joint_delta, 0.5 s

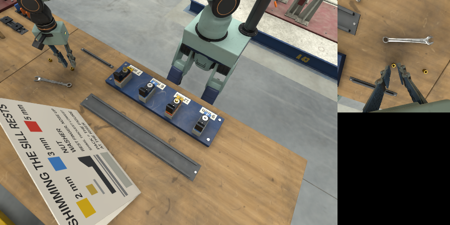R joints 47 57 5 61 -5 62 -79, 493 -450 48, 0 0 -100, 61 -79 0, 24. Torso joints 382. Base. Camera 752 194 689, -43 -20 -88, -55 83 8

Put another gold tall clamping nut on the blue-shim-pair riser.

R496506494507504485523500
